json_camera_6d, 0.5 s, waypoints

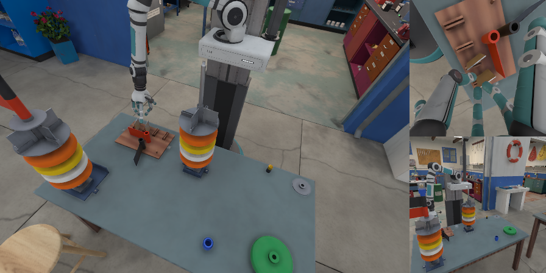R -365 -138 1124, -10 80 59, -99 -15 3, 18, tips 0 -17 147, 113 -37 129, 10 13 146, -10 14 147, -113 -36 129. Base. Camera 913, 8 -67 -74
{"arm": {"position": [-0.365, -0.138, 1.124], "rotation": [-0.111, 0.576, -0.810, -0.989, -0.147, 0.030], "gripper": 0.018, "thumb": [0.000, -0.017, 0.147], "index": [0.113, -0.037, 0.129], "middle": [0.010, 0.013, 0.146], "ring": [-0.010, 0.014, 0.147], "little": [-0.113, -0.036, 0.129]}, "base": [0.000, 0.000, 0.000]}

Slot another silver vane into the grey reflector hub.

{"arm": {"position": [-0.368, -0.138, 1.125], "rotation": [-0.110, 0.575, -0.810, -0.989, -0.147, 0.030], "gripper": 0.019, "thumb": [0.000, -0.018, 0.147], "index": [0.113, -0.037, 0.129], "middle": [0.010, 0.013, 0.146], "ring": [-0.010, 0.014, 0.147], "little": [-0.113, -0.036, 0.129]}, "base": [0.000, 0.025, 0.000]}
